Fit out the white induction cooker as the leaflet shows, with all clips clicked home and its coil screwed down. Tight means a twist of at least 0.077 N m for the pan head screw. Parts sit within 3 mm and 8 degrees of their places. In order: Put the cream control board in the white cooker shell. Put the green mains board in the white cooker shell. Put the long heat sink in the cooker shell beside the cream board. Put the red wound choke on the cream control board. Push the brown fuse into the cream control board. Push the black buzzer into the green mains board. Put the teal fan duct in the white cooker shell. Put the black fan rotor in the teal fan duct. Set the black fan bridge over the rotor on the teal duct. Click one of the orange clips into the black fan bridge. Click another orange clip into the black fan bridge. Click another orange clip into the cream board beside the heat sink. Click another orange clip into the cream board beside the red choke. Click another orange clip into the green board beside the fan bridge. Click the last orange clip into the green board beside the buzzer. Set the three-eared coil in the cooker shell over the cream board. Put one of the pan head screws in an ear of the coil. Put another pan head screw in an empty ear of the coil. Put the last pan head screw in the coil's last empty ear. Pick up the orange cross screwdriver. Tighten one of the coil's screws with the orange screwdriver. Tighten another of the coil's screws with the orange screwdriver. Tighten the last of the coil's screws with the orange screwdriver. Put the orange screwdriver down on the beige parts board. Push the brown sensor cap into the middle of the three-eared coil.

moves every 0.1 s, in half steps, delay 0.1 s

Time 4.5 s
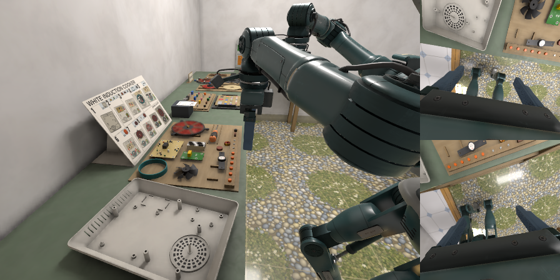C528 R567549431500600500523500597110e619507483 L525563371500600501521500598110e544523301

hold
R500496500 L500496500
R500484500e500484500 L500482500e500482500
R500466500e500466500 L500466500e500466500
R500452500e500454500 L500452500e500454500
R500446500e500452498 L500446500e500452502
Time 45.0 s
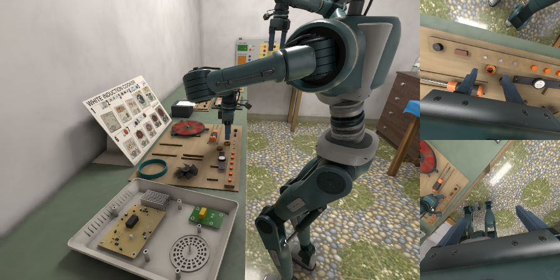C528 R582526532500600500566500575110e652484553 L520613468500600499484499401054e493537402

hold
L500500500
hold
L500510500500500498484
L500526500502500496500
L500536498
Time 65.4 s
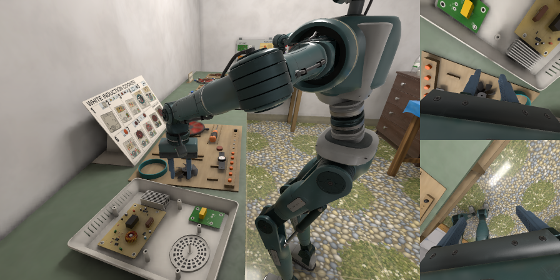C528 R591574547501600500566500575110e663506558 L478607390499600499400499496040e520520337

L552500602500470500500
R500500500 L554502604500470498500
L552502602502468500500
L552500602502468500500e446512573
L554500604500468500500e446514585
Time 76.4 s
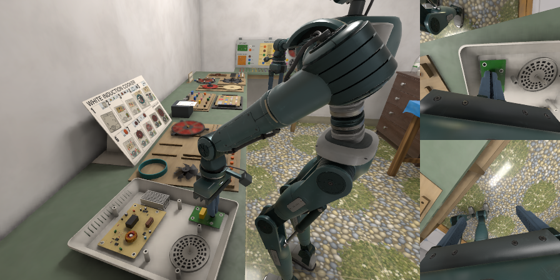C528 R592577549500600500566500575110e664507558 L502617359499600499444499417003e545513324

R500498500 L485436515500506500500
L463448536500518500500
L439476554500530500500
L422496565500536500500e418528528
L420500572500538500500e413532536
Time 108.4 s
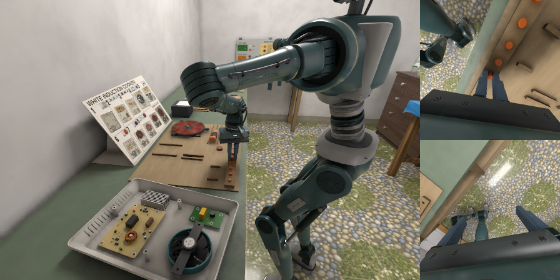C528 R591577548500600500566500575110e664507558 L522618432500600500401500490011e496529371

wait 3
L500482500
L500460500
L498436496
L495426486
L484440453498502500500
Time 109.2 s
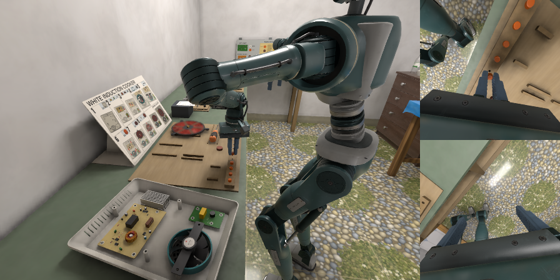C528 R591577548500600500566500575110e664507558 L522611432500600501401500490011e497526368

L473464420498504500500
L465484399500506498500
L462496393500506500500
L462500393500506500500e611492399
L462500393498508500500e613500415
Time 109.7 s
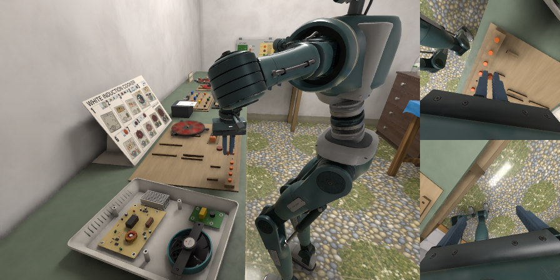C528 R591577548500600500566500575110e664507558 L515602412500600501400500493011e515521341

L464500393498508500500e608498432
L464502393500506500500
L464502393500506500500
L462500393500508500500e576492473
L462498395500508500500e562496480
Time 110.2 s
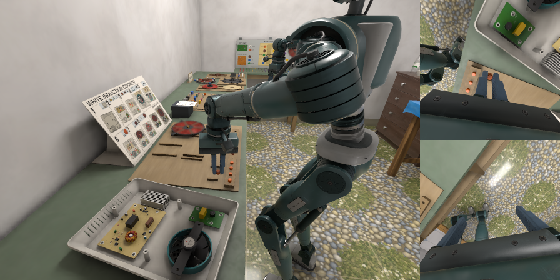C528 R591577548500600500566500575110e664507558 L506602383500600501400500499011e542519324

L462500395500506500500e553494489
L462500395498506500500e535492493
L464502397498508500500e526498496
L470512416
L478526438500504502500
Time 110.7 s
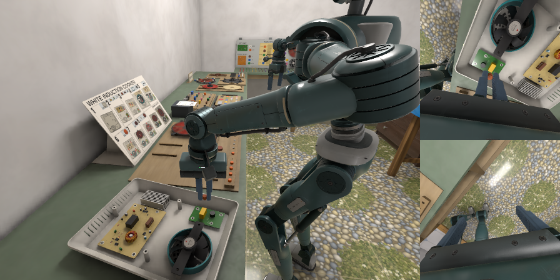C528 R591577548500600500566500575110e664507558 L496602356500600501400500505011e555518321

L487538467
L495540488
L498526500
hold
hold
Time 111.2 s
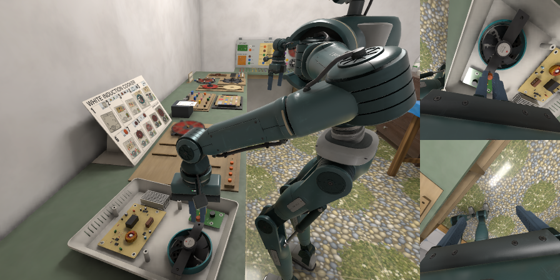C528 R591577548500600500566500575110e664507558 L493610347499600501400499507011e553518321

hold
L502510502
L502520502500502500500e492506501
Re498502500 L500522502e492510501
L500518500
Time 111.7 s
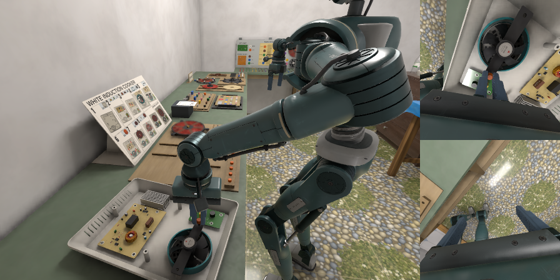C528 R591577548500600500566500575110e664507558 L493613347499600501400499508011e552519322

hold
L500504500
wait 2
L500502500500500500510
L500502500500500500506
hold
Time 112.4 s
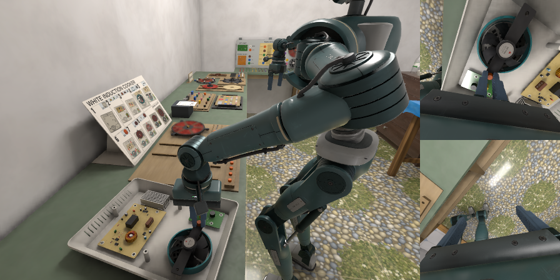C528 R591577548500600500566500575110e664507558 L493614347499600501400499508013e551520322

hold
L500494500
L500482502
L500480502
hold
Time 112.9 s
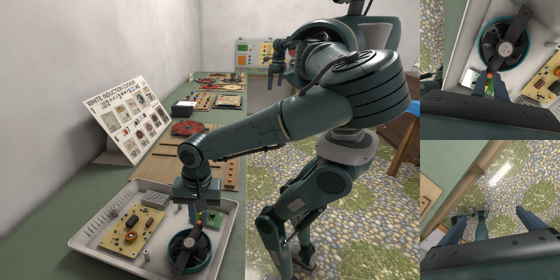C528 R591577548500600500566500575110e664507558 L493612348499600501400499508017e552519322

L500498498
hold
L500500500500500500489
hold
hold
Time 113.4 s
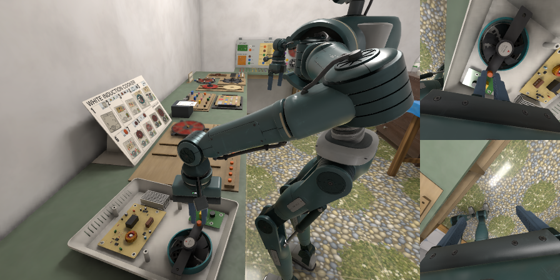C528 R591577548500600500566500575110e664507558 L493612348499600501400499508011e552519321

hold
L500506500
L500514500
L500522500
L500528498
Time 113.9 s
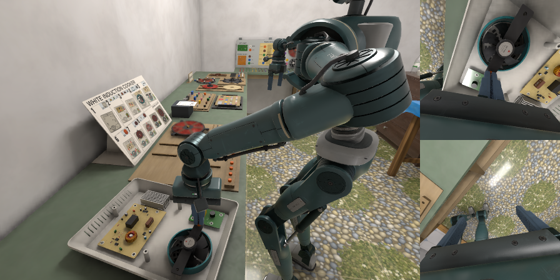C528 R591577549500600500566500575110e664507558 L493613348499600501400499508003e552519322

L500532498
hold
hold
hold
L500514500e502510500
L502496502502500498534
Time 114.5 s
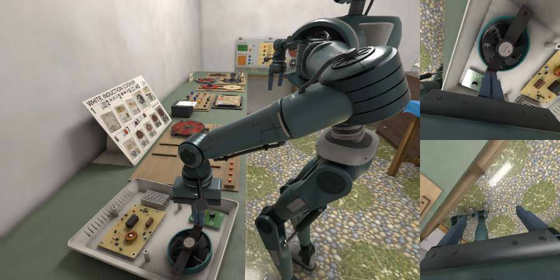C528 R592577549500600500566500575110e664507558 L493613348499600501400499508003e551519322

L506476518
L514460541500500500500
L524468570498502500500
L530488592e482500502
L532500604500502500500e468506505
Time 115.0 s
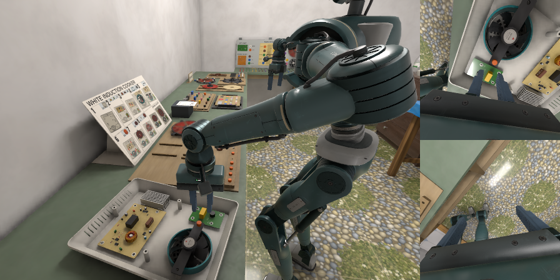C528 R591577548500600500566500575110e664507558 L496607356500600501400500508033e552518321

L534500605500502500500e457510514
L536500605500504500500e443508517
L534500603e434508524
L536502603500502500500e421508533
L534500603500502500500e410506544
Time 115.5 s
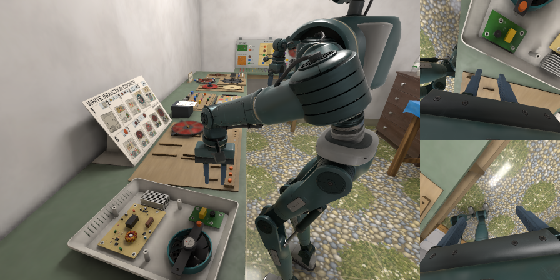C528 R591577548501600500566500575110e664507558 L505607383500600500401500511037e540520325

L534500605e403508557
L534500605502502500500
L534500603502504500500
L536500605
L536500605
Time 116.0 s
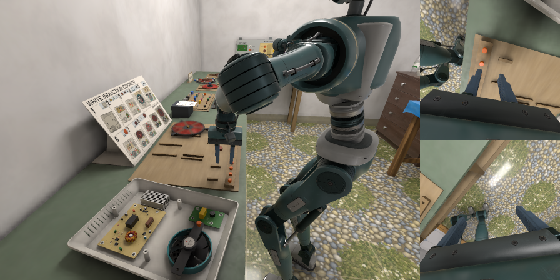C528 R591577548501600500566500575110e664507558 L514607411500600500401500513037e514522342

L536500603500502498500e419500624
L533500601
L531504594502502500500
L522520562502502500500
L511532527
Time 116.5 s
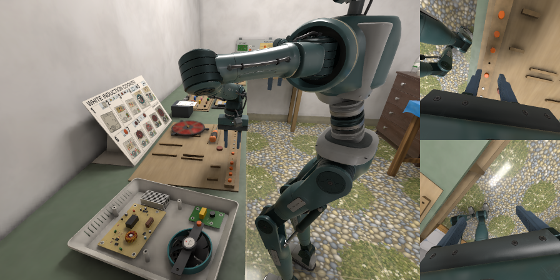C528 R591577548501600500566500575110e664507558 L523607437500600500401500515037e494523375

L501524506
L500510500
hold
L500500500
L500502500500500500492
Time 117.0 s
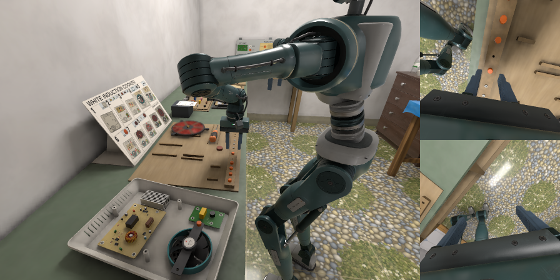C528 R591577548500600500566500575110e664507558 L524612441500600500401500515037e493526380

L498514500
L498528500
L500532498
L500528498
L502516500
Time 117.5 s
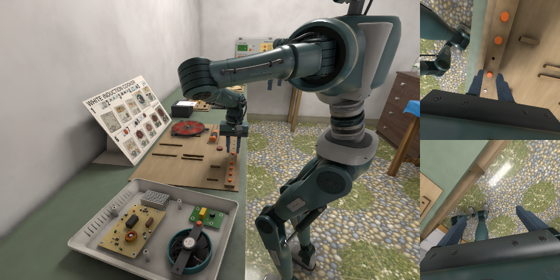C528 R591577548500600500566500575110e664507558 L524617441500600500401500515029e493528381

hold
hold
L498500500500500502478
hold
hold
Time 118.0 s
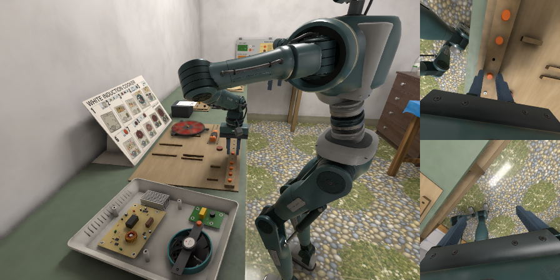C528 R591577548500600500566500575110e664507558 L524618441500600500401499515022e493529382

hold
hold
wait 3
L500482500e498486496
L500460498e499474494
L498434496
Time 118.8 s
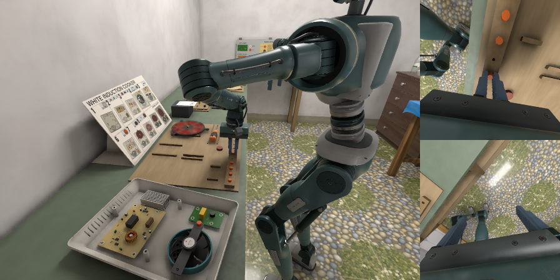C528 R591577548501600500566500575110e664507558 L524617441500600500401500515011e493528382

L495422484
L483440451498502498500
L472466414498504500500
L464488395500506500500
L464496389
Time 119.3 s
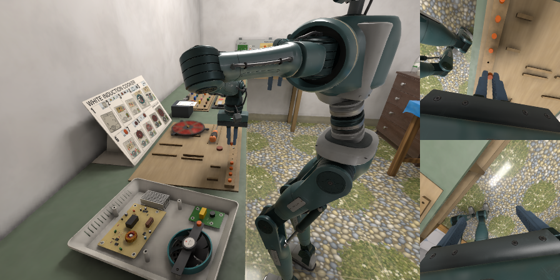C528 R591577549500600500566500575110e664507558 L520602431500600500401500517011e498521365

L464500389498504500500
L464500389498504500500
L464502389498506500500e616506407
L464502391e614508425
L462500391500504500500e609504442
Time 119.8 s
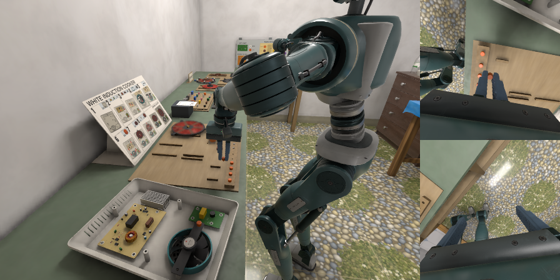C528 R591577548500600500566500575110e664507558 L511602402500600501402500521011e525521333

L464500391500506500500e598498457
L464500391498506500500e583494468
L464500391498506500500e566492480
L462500391e557494485
L464500391500504500500e547496490
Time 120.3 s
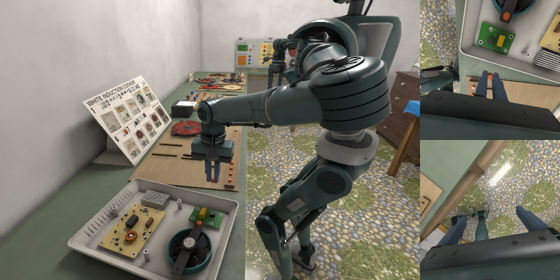C528 R591577548500600500566500575110e664507558 L501602374500600501403500525011e549521322

L464500393500506500500e535498493
L462500393500506502500e524496496
L464500393498506500500e510502499
L464500391498504500500e502504500
L464502391500504500500e494504501
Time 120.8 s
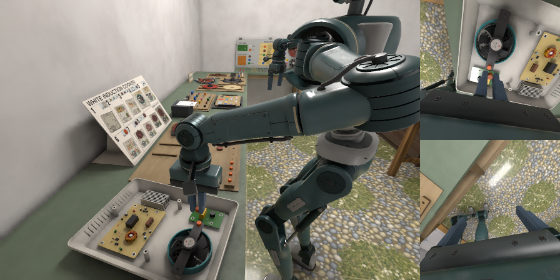C528 R591577548500600500566500575110e664507558 L492602344499600501404499529011e558521321

L464502397500506502500e484508503
L468510415e480510504
L476524434e472510505
L489540463498502500500e476516504
L495540486e482516504
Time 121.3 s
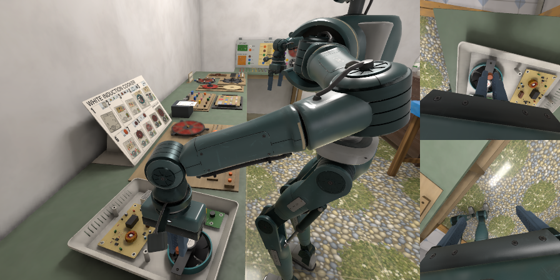C528 R591577548501600500566500575110e664507558 L483605320499600501405499532011e553523321

L500528498
L500510500
L500500502
hold
L500502502
L500510502
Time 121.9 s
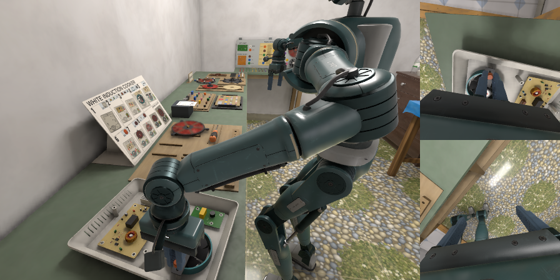C528 R591577548500600500566500575110e664508558 L483610318499600501406498533011e551525322

L500518502
L500520500
L500518500
L500510500
hold
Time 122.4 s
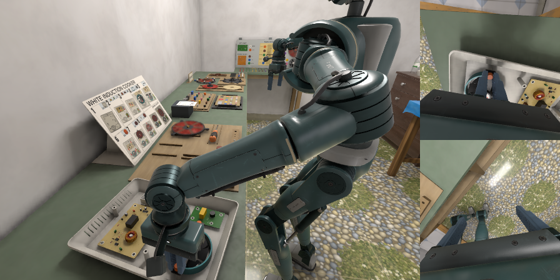C528 R591577548500600500566500575110e664508558 L483614318499600501406498533011e550526322

hold
hold
L500502500500500498510
L500502500500500498505
hold
hold
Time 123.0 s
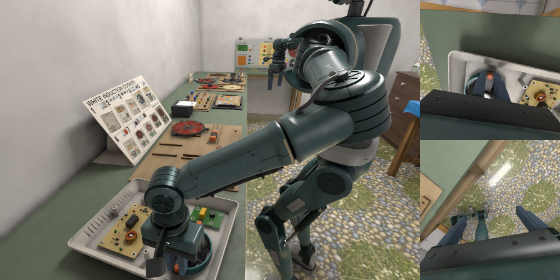C528 R591577548500600500566500575110e664508558 L483615318499600501406499533017e549526322

L500494500
L500484500
L500482500
L500490500
hold
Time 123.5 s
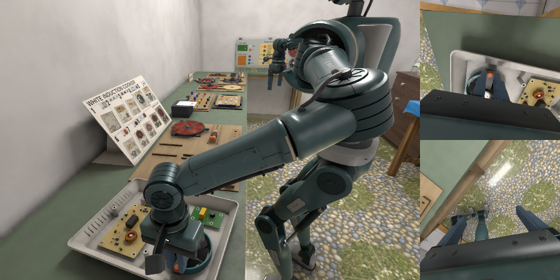C528 R591577548500600500566500575110e664508558 L483612318499600501406499533016e550525322

L500500500
L500500500500500500490
hold
hold
hold
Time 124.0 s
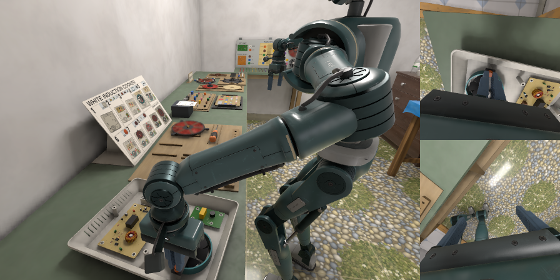C528 R591577548500600500566500575110e664508558 L483612318499600501406499533003e550525322

L500506500
L500514500
L500520500
L500528500
L500530500
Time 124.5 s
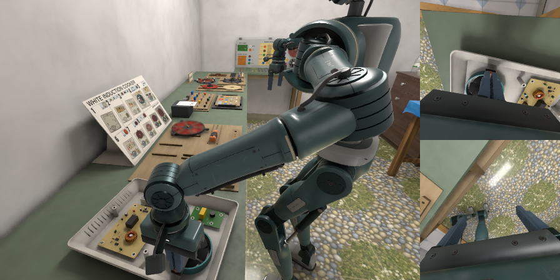C528 R592577549500600500566500575110e664508558 L483613318499600500406499533003e550525322

L500530500
hold
hold
L500514500e502512500
L500496504502500500534
L506476518502500500500
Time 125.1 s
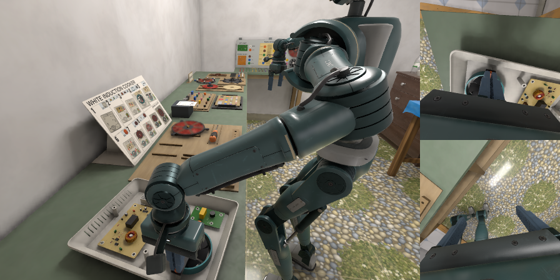C528 R592577549500600500566500575110e664508558 L483613318499600500406499533003e550526322

L516460539
L530468566500502500500
L540488587500504500500e528488495
L543498596e526492496
L543500600500502500500e516490497
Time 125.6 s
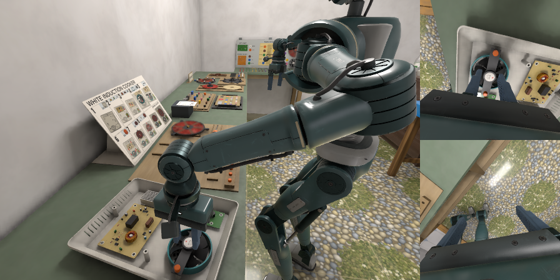C528 R591577548501600500566500575110e664507558 L488607331499600500406499534037e556522321

L545502600500504498500e504496500
L543500600e496496500
L543500598502502500500e486498503
L543502598500504500500e478502504
L543500598e470504505
